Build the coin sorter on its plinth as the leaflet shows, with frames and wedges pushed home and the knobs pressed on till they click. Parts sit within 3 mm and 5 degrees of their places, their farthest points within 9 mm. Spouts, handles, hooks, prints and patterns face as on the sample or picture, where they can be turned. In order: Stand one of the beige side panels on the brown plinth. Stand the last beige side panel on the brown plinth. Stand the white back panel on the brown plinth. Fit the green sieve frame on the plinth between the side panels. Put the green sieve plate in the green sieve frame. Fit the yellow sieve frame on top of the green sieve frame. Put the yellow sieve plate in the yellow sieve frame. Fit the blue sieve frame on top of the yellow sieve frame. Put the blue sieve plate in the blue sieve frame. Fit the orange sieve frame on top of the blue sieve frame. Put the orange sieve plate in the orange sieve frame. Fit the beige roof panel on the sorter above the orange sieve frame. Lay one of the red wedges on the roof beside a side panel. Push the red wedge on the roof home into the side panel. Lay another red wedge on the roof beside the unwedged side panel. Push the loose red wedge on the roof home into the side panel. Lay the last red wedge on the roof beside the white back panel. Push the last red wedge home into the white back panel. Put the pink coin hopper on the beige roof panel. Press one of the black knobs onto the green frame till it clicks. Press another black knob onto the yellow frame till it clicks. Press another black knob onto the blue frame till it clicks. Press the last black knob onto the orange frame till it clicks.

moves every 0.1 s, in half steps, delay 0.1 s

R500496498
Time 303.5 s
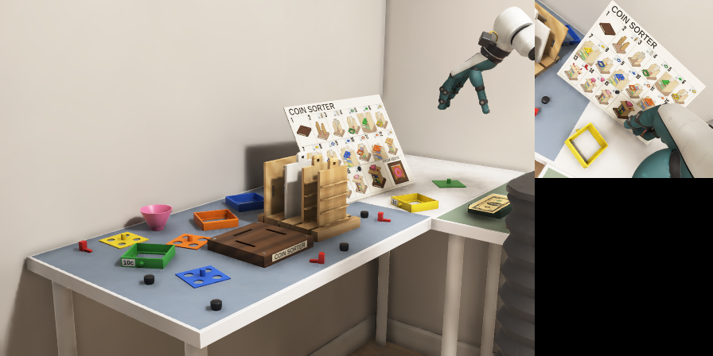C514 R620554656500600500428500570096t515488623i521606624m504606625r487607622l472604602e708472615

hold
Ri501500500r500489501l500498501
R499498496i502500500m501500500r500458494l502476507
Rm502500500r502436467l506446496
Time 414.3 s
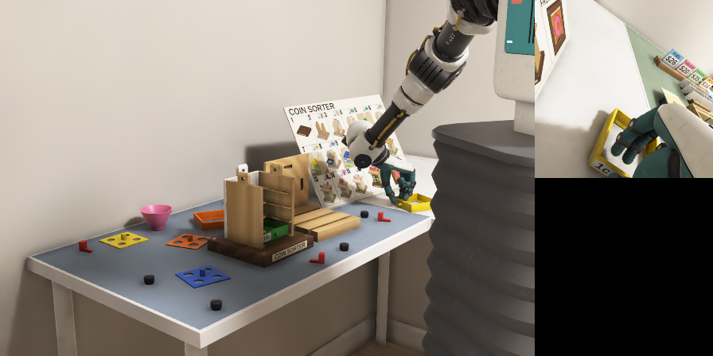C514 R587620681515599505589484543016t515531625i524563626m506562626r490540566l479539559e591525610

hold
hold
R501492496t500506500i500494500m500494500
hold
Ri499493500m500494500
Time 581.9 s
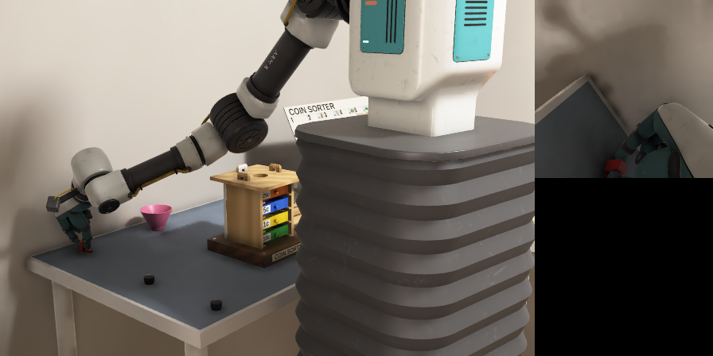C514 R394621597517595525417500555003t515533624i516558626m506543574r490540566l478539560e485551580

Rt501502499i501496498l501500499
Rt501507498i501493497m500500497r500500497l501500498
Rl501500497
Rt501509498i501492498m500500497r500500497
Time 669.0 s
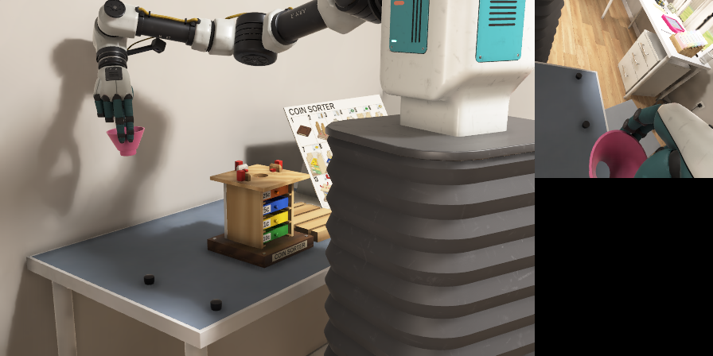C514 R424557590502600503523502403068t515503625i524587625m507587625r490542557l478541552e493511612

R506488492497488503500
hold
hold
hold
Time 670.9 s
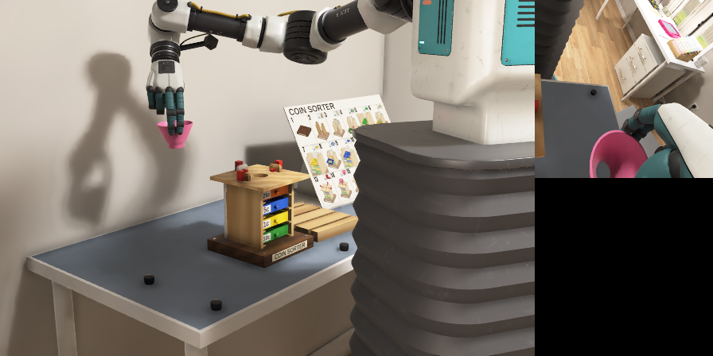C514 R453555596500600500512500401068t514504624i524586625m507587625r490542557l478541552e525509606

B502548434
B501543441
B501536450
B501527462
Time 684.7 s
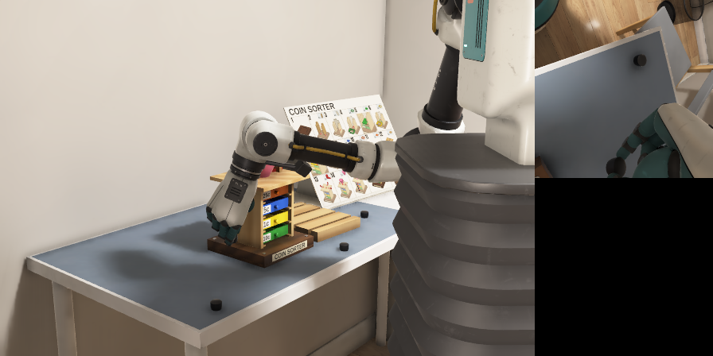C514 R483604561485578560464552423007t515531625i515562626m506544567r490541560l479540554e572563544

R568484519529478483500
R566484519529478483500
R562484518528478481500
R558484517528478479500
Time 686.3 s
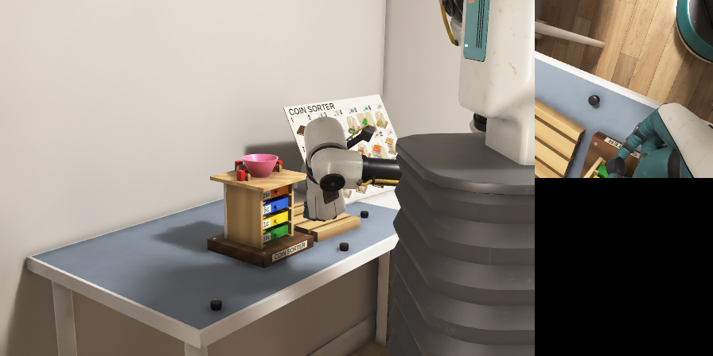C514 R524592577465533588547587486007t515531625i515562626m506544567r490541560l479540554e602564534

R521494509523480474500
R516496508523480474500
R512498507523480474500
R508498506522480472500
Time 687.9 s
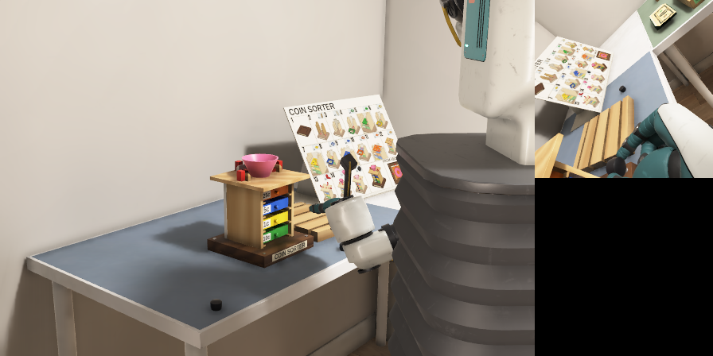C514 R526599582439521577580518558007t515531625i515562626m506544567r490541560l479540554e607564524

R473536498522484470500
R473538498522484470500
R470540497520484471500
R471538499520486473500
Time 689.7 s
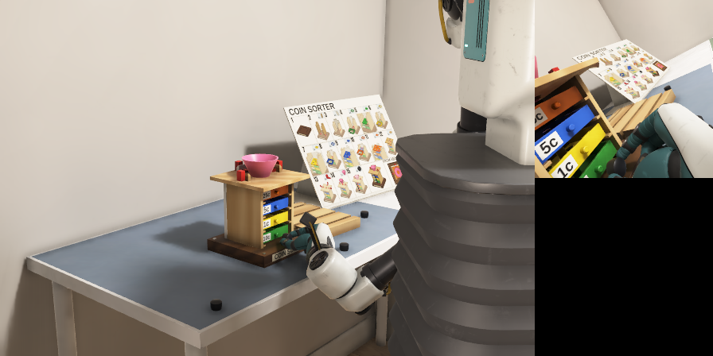C514 R511616586433524570565474571008t515530624i515562626m506544566r490542559l478541554e588568526

hold
R498496499
hold
R495496503502500501500
R488496509502502501500
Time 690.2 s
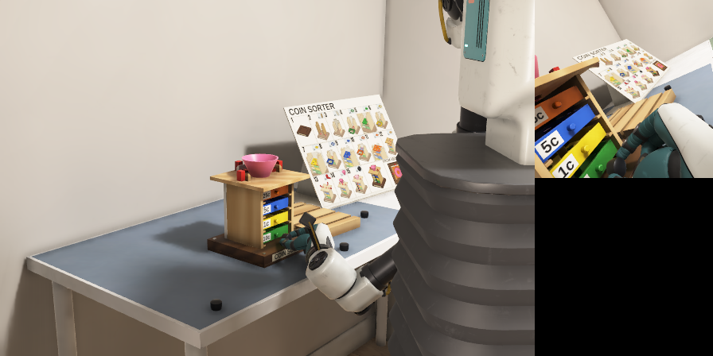C514 R510615586433524570565474571008t515530624i515562626m506544566r490542559l478541554e588568526

R482496512503502503500
R484498512
R486498510
R489498507
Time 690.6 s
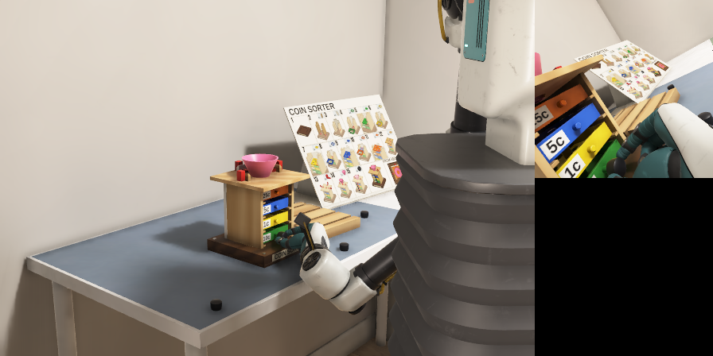C514 R508615589434522571567474570008t515530624i515562626m506544566r490542559l478541554e584568527

R493496504
hold
hold
hold
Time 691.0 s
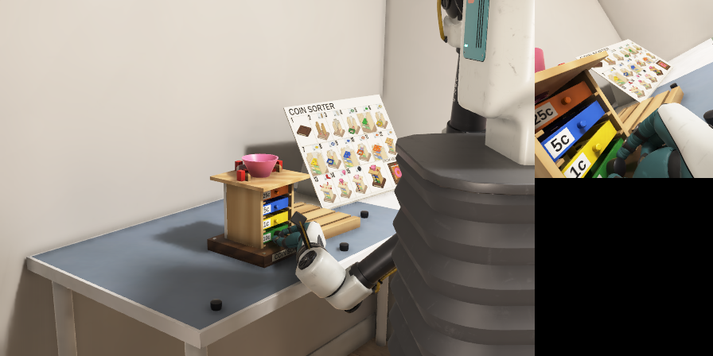C514 R506615590434522571567474570008t515530624i515562626m506544566r490542559l478541554e582568527

R498498500t502514497i502487496
R495498503t503521493i504480492
R491496504t503525491i504476490m500501498r500501498l500500499
R491496504l500500498
R491496506m500501497r500501498l500501498
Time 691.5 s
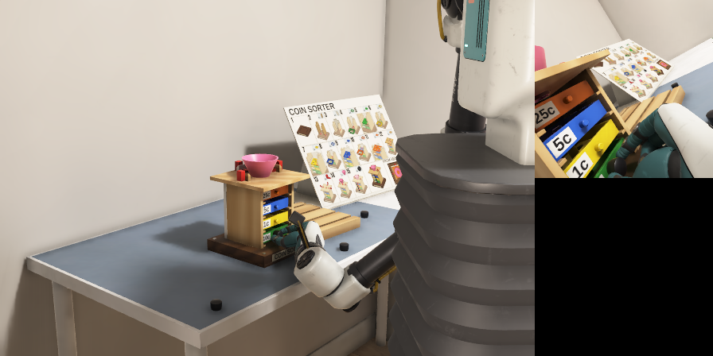C514 R505615591434522571567474570006t514532624i515561625m506544565r490542558l478541553e582568528

R491498506r500501498
R495498503
R500498498
R503498495
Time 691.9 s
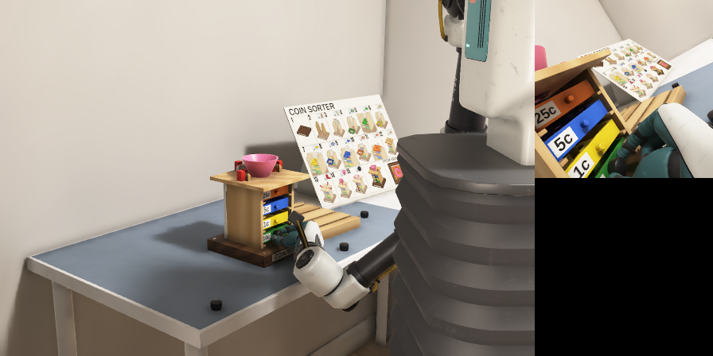C514 R505615591434522571567474570006t514532624i516561625m507545563r490543556l478542551e581568528

R505498495
R505498495
Rt504521493i503480492l500500499
Rt503514496i502486496m500500499
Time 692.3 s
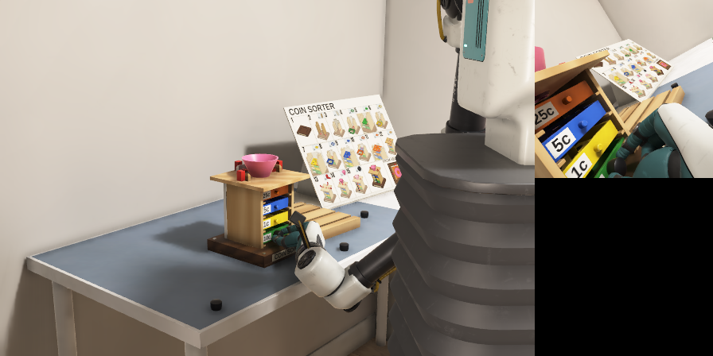C514 R506615591434522571567474570006t514532624i516561626m507545563r490543556l478542551e582568528

Rt503512497i501489497
hold
R498496499i502487496
R494496501t502514496
Rt501507498i501493498
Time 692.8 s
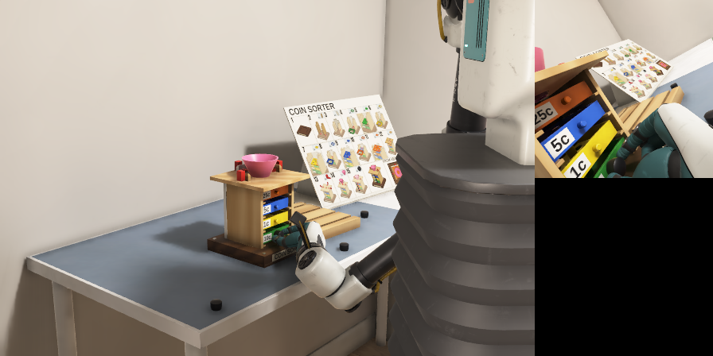C514 R506615590434522571567474570007t515531625i515562626m507545562r490543556l478542550e582568527

R496498501t500501500i499500500
R498498499t500498500i499502500
Rt500496500i499504500
Rt501494499i500506499m500500502r500499502l500499501
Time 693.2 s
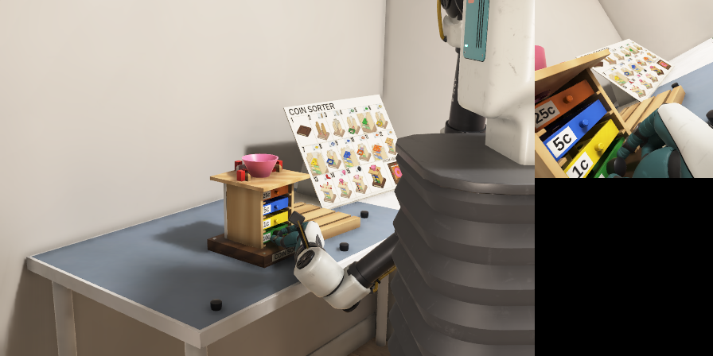C514 R505615591434522571567474570009t515530625i515563626m507545562r490543556l478542550e582568528

Rt500496499m500499507r500497504l501498505
Rt500499500i500502500m500499505r500499505l501499504
Rm500498508r500499503l501498506
R505496495m500498504r500501504l500500503
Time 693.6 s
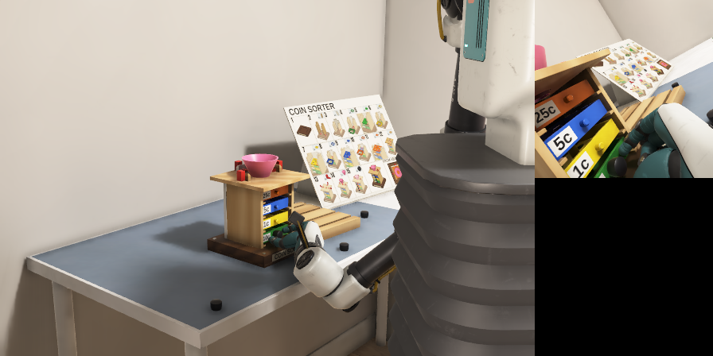C514 R505615591434522571567474570016t515525624i515569625m507544567r490541559l478540554e581568528

R513496487m500499504l500500503
R523494478m500500502r500501503l501500502
R530492472r500500502
R530494472m500501502
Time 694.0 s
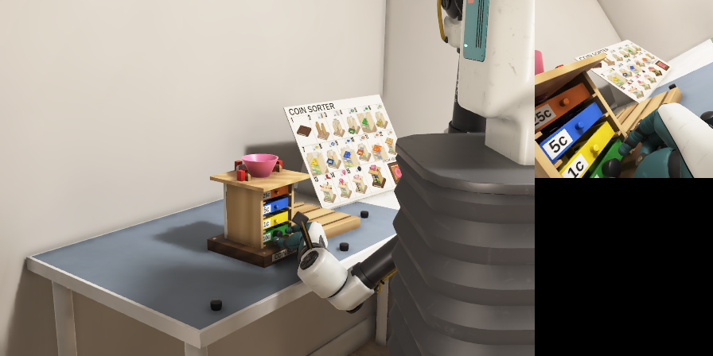C514 R508615589434522571567474570014t515526625i515568626m507542572r490542563l478540558e584568527

R525494475r500499501l500499501
R517494484r500499501
Rl500500501
Rr500499501
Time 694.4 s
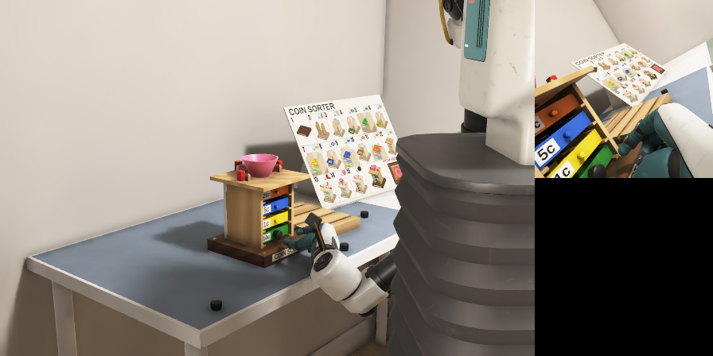C514 R513614584434522571567474570015t515526625i515568626m507543574r490541565l479539559e590568525

hold
hold
R502494500497504503500t500498500i500502500
R506488501494508508500
R513482503489512513500
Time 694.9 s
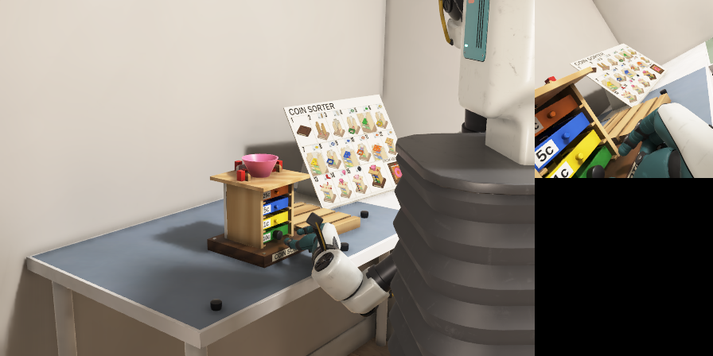C514 R514614584434522572567475570015t515526625i515568626m507543574r490540566l479539560e591568524

R518476508486516518500
R523470511483520523500
R522468513481522523500
R523468511479522524500
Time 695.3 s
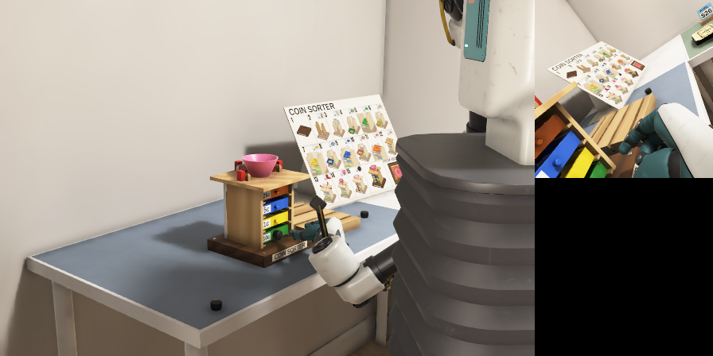C514 R517610586439522576576490564018t515524625i515570626m507543574r490540566l479539560e594568525

R521472509481522523500
R518476506481522523500
R515482503479524524500
R512488499479524524500
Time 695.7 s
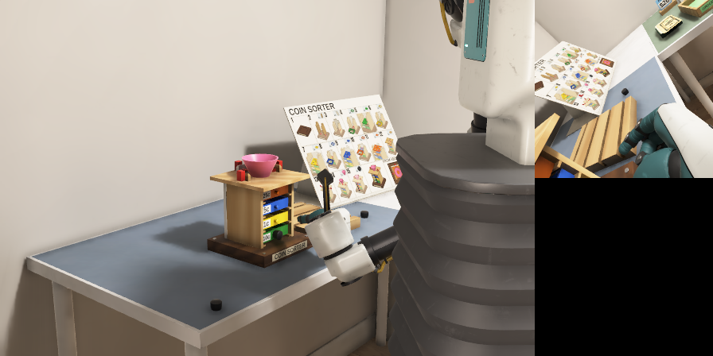C514 R522605588448524582585512551018t515524625i515570626m507543574r490540566l479539560e597567527

R512492497478522522500
R509492496478522522500
R509494494478522522500
R504496491478522522500
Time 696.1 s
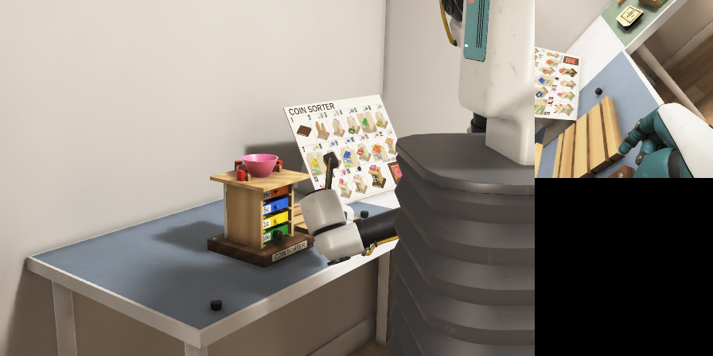C514 R525603588457529585588533533018t515524625i515570626m507543574r490540566l479539560e597566528

R501500487476522520500
R496502482476522520500
R495504481476522520500
R493506479476522518500
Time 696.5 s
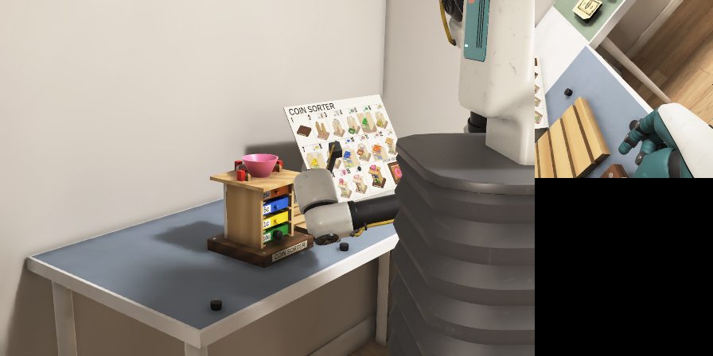C514 R526604586465538586586550513018t515524625i515570626m507543574r490540566l479539560e595566530

R491506480476522518500
R488508476474522519500
R485510471474522519500
R479510466473520517500
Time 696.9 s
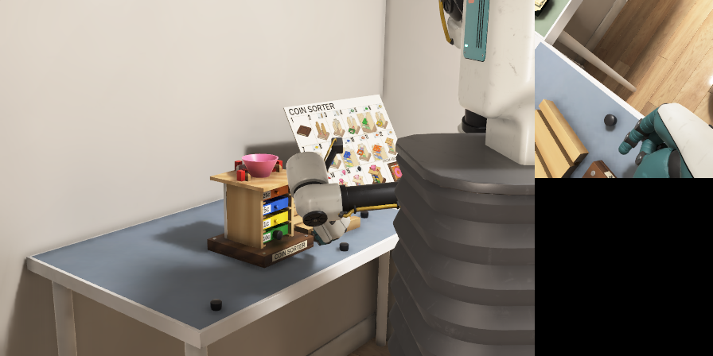C514 R525606582473548583578562490018t515524625i515570626m507543574r490540566l479539560e593566533

R475510463471520515500
R472512461471520515500
R472512461471520515500
R469512458471520515500
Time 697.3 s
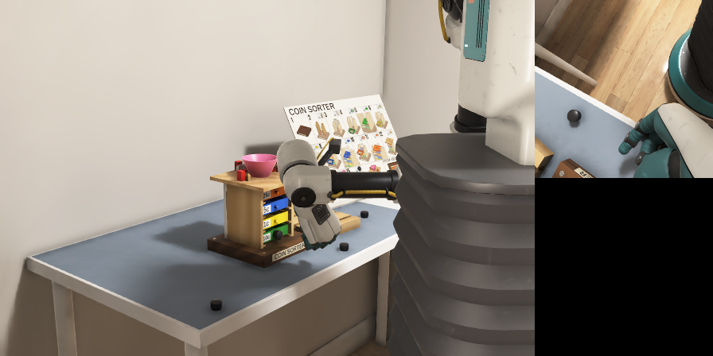C514 R521609575478561576567566467018t515524625i515570626m507543574r490540566l479539560e588566535

R465510455471520515500
R460510452468518514500
R457510449468516512500
R454508447468516512500
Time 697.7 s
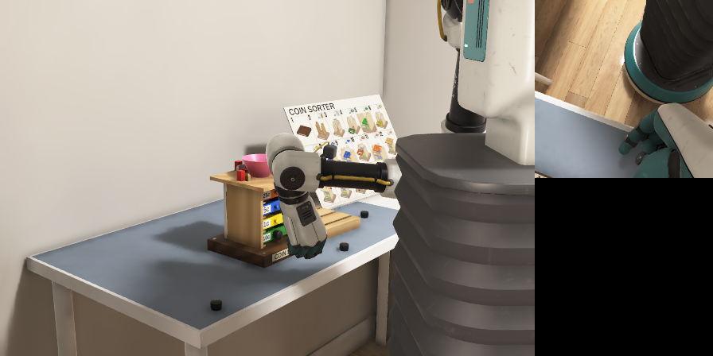C514 R514613565481574565554563444018t515524625i515570626m507543574r490540566l479539560e583566537

R454506445466516512500
R452504446465514510500
R447502443465514508500
R445500441465512508500
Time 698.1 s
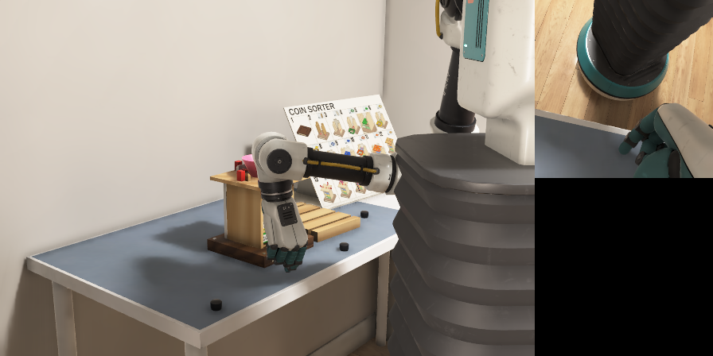C514 R505615554481586548542551425018t515524625i515570626m507543574r490540566l479539560e577565538

R444498437463512509500
R444496439463510507500
R442492440462508505500
R442490440462506505500
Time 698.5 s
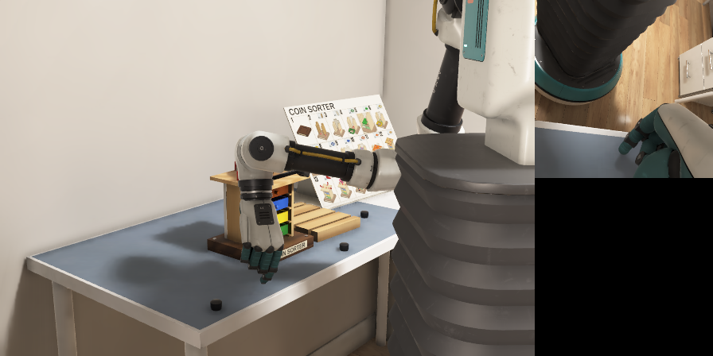C514 R492616539479595524533530410018t515524625i515570626m507543574r490540566l479539560e566564538

R442490440462506505500
R443490442464504505500
R449490449468504504500
R462490460474502502500
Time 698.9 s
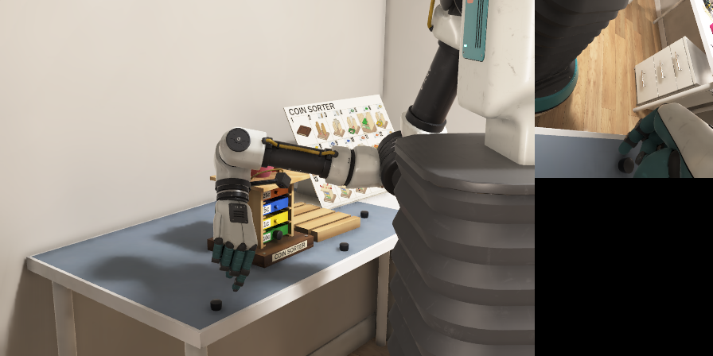C514 R481614528477597502529509405018t515524625i515570626m507543574r490540566l479539560e559563537

R475492473482502502500
R488496486
hold
R501496498
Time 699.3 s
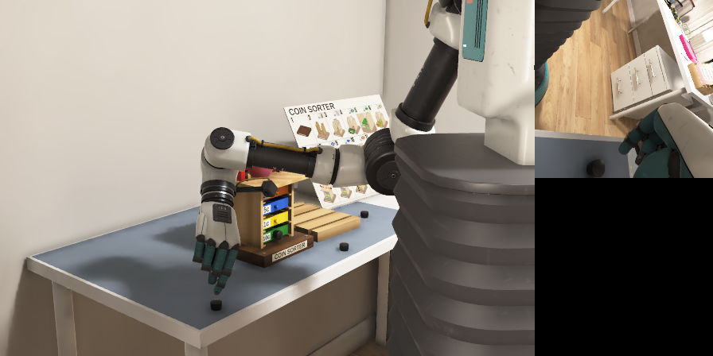C514 R475613522476597490527497404018t515524625i515570626m507543574r490540566l479539560e554562536

hold
hold
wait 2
R504498499
hold
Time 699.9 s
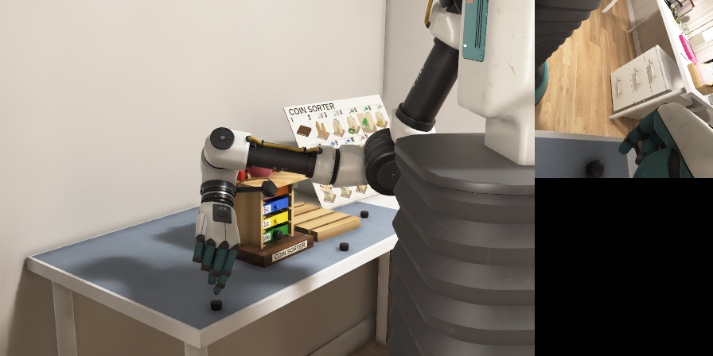C514 R475613522476597490527497404018t515524625i515570626m507543574r490540566l479539560e554562536

hold
hold
R501510498
R501522498
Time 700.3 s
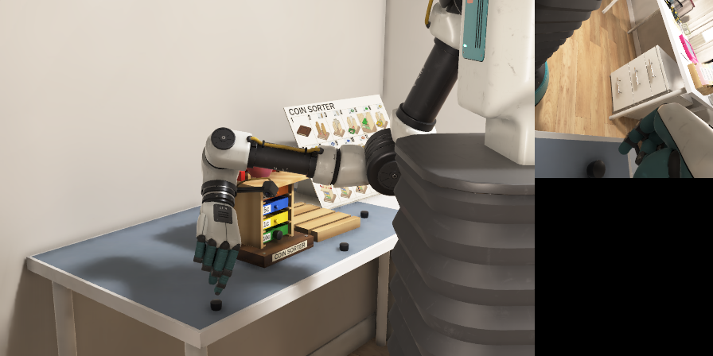C514 R475613522476597490527497404018t515524625i515570626m507543574r490540566l479539560e554562536

R501528498
R502528500500498500500
R502526500
R500520498
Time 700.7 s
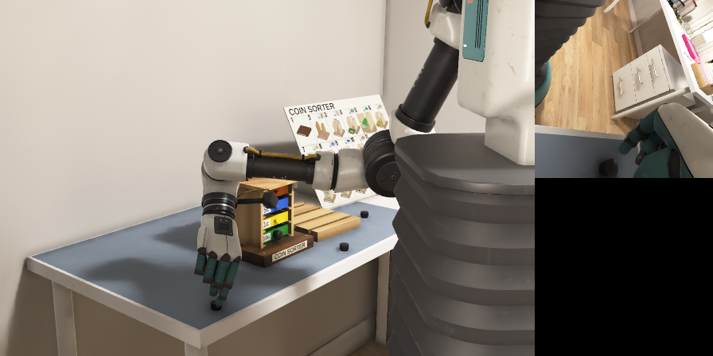C514 R476620522476597489528496404018t515524625i515570626m507543574r490540566l479539560e553562535

R500510498
R501502498
hold
Rt500506500i500493500
hold
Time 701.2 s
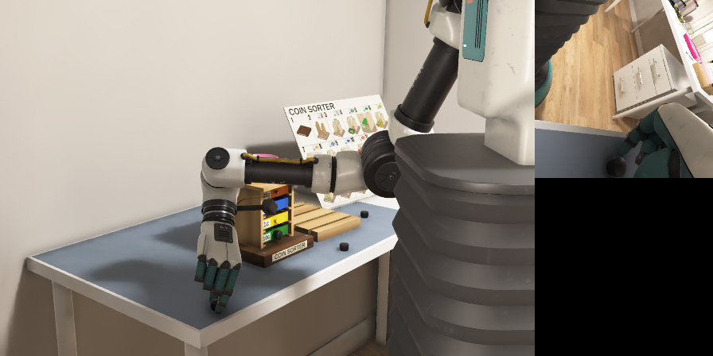C514 R475622522476597489528496404018t515524625i515570626m507543574r490540566l479539560e553562534

Rt500506500i500492500
Rt500505500i501492500
Rt500501499i501496499
Rt500505499i501493498m499500499r500500499l500500499
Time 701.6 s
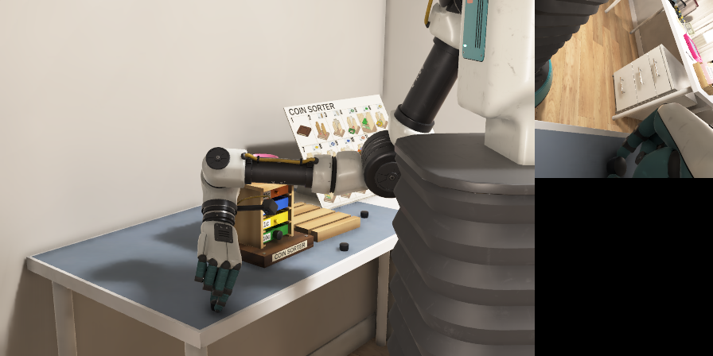C514 R475622522476597489528497404009t515529625i515563626m507543574r490540566l479539560e553562534

Rt501507498i501493497m500500497r500500497l501500497
Rt501509498
Rt501508498m500500497r500500497
Rm500500497r500500497l500500498
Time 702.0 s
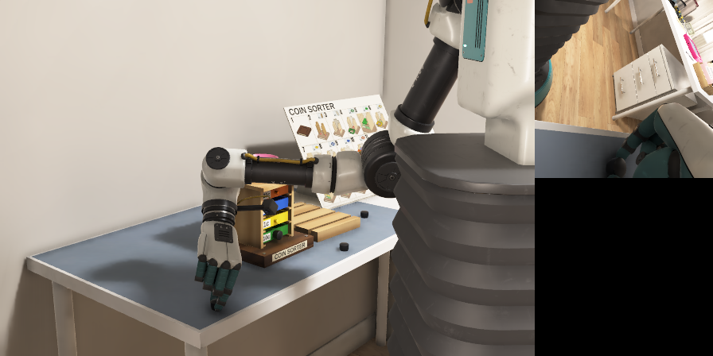C514 R475622522476597489528496404008t515529625i516561625m507543571r490540563l479539557e553562534

hold
Rm500500497r500501498l500500498
hold
R501494498
R501480498m500501498r500501499l500501499
R502464500
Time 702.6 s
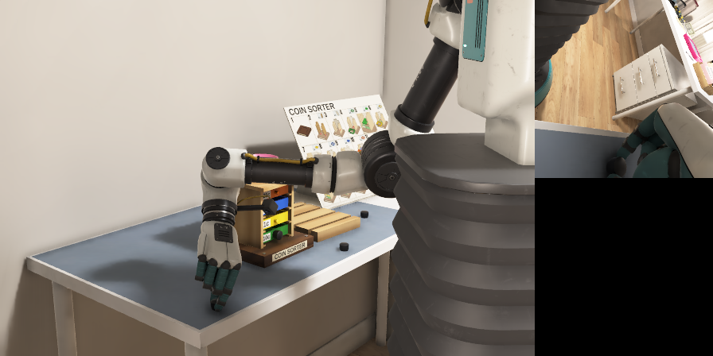C514 R476622522476597489528496404008t515530624i515562626m507544567r490541560l479539555e553562534

R502454501502498500500
R505456505504496501500
R511468512511492504500
R519482520519488504500
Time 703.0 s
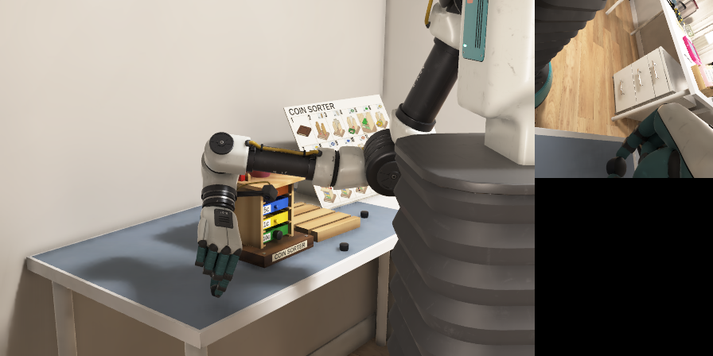C514 R476615523476597491529498404008t515530624i515562626m507545566r490541559l478540554e554562536

R525490527526484504500
R526492533530482505500
R529494534532480505500
R529494536534478506500
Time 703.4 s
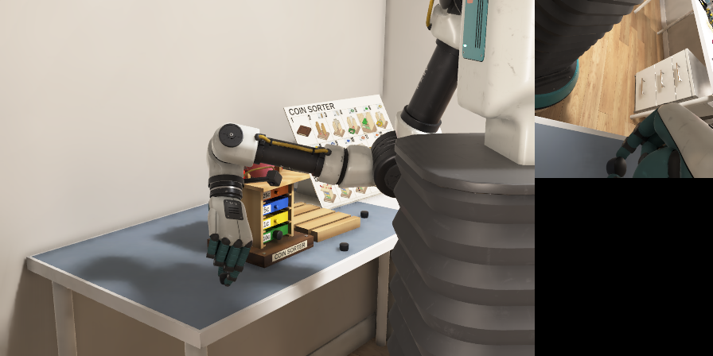C514 R480612529473596504539514409008t515530624i515562626m507545566r490541559l478540554e558563536

R531494536534478506500
R531494536534480504500
R531494536534480504500
R529492534532480507500
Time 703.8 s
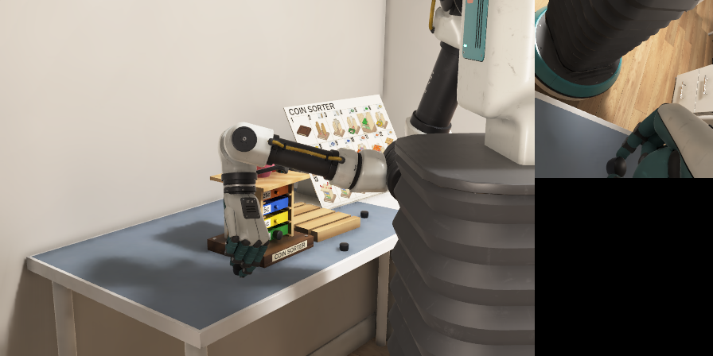C514 R486611537467592522551536422008t515530624i515562626m507545566r490541559l478540554e563565533

R529494536532478507500
R529494536534480504500
R529494536534480504500
R531494536534480506500
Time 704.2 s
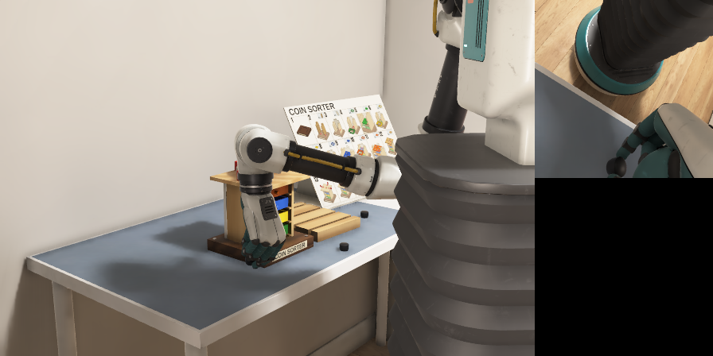C514 R492610546459584536559555440008t515530624i515562626m507545566r490541559l478540554e570568529

R532494538534478506500
R532496538534478506500
R529496536532480505500
R530496538534480506500
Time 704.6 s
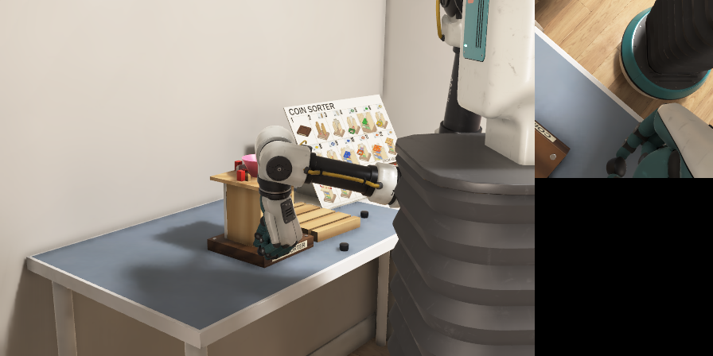C514 R498609555448570549564570468008t515530624i515562626m507545566r490541559l478540554e582569526

R530494538534480506500
R532494538534480506500
R530494538532480507500
R530496538532480505500
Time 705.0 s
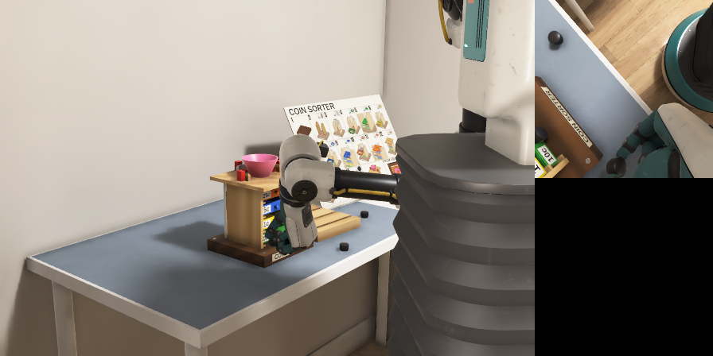C514 R503608563439557555564576491008t515530624i515562626m507545566r490541559l478540554e591568525

R530496540534478504500
R530496540534478506500
R530496540534480506500
R528496539532480507500
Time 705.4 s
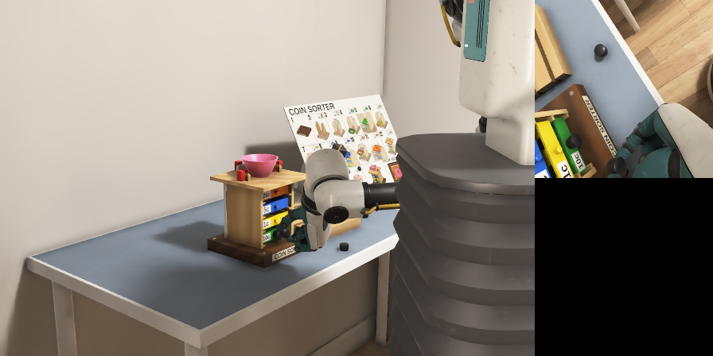C514 R509607571429542556560578519008t515530624i515562626m507545566r490541559l478540554e603565528

R527496537532480507500
R523498536528482506500
R509500537524484505500
R492504537517488502500
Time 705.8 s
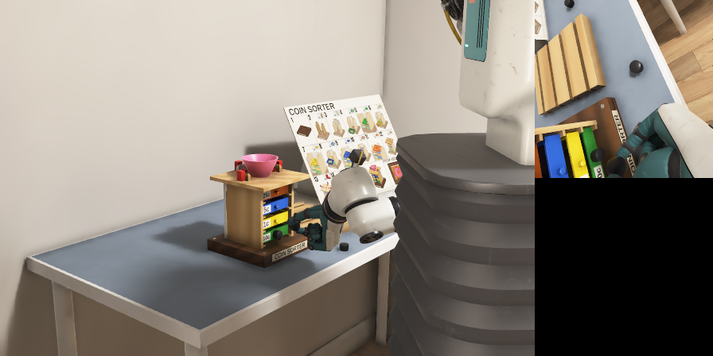C514 R515606579420526554553573543008t515530624i515562626m507545566r490541559l478540554e613559534

R481506533
R475506526504498501500
R480504513
hold
